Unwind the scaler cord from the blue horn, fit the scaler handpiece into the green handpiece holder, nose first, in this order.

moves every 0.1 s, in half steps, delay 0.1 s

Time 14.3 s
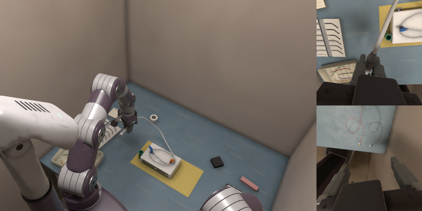C545 R584758334501600500597499476094e545646313 L478770475499599512562510422018e465660424

L564448526519532504500
L572448514515532505500
L578448503511534504500
L582450492508536500500
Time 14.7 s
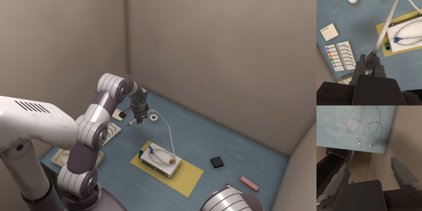C545 R584758333501600500597499476094e545646313 L493760479500597525541523412018e472656419

L582454481506536499500
L586460472506536499500
L591464465506536499500
L596470458505534497500
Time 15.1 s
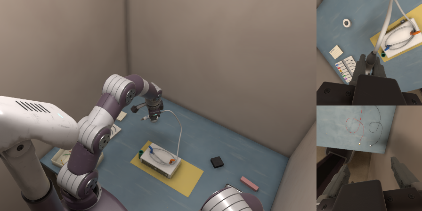C545 R584758333501600500597499476094e545646313 L512750475507595529515528405018e478652412

L597478454504532497500
L596488452504532497500
L596494450502530498500
L595500446501528496500
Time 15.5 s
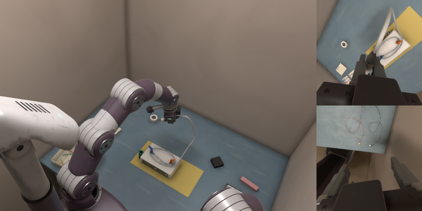C545 R584758333501600500597499476094e545646313 L533747465515594530492531405018e486653407

L592506442503526495500
L589510437503526493500
L586514432503526493500
L579514427503526495500
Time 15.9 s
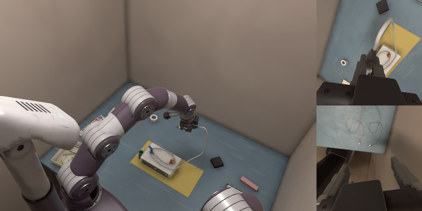C545 R584758333501600500597499476094e545646313 L554748453523593528474533409016e495656401

L572516422504526497500
L560516414504524499500
L550514406502522502500
L537510399501522504500
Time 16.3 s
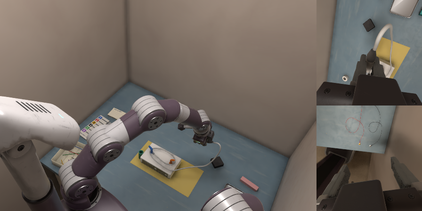C545 R584758333501600500597499476094e545646313 L569752435528592526458536417016e502659393

L526508395499522504500
L513506395497522505500
L506504399495520505500
L502502412495516503500
